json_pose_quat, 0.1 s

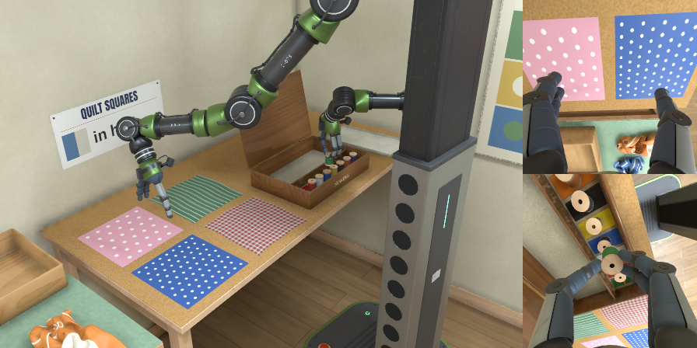R 327 -66 144, 0 -1 -100, -97 23 -1, 22, tips 0 -19 145, 12 20 147, -12 21 147. L 442 594 168, 0 0 -100, -100 0 0, 126, tips 0 75 145, 12 -74 147, -12 -74 147. Base. Camera -760 1213 965, 66 -58 -48, -67 -74 -4
{"right": {"position": [0.327, -0.066, 0.144], "rotation": [0.000, 0.621, -0.783, 0.003], "gripper": 0.022, "thumb": [0.000, -0.019, 0.145], "index": [0.012, 0.020, 0.147], "middle": [-0.012, 0.021, 0.147]}, "left": {"position": [0.442, 0.594, 0.168], "rotation": [0.001, 0.707, -0.707, 0.000], "gripper": 0.126, "thumb": [0.000, 0.075, 0.145], "index": [0.012, -0.074, 0.147], "middle": [-0.012, -0.074, 0.147]}, "base": [0.000, 0.000, 0.000]}

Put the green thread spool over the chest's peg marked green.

{"right": {"position": [0.325, -0.003, 0.144], "rotation": [0.001, 0.671, -0.741, 0.001], "gripper": 0.007, "thumb": [0.000, -0.009, 0.141], "index": [0.012, 0.010, 0.144], "middle": [-0.012, 0.012, 0.144]}, "left": {"position": [0.442, 0.594, 0.167]}}
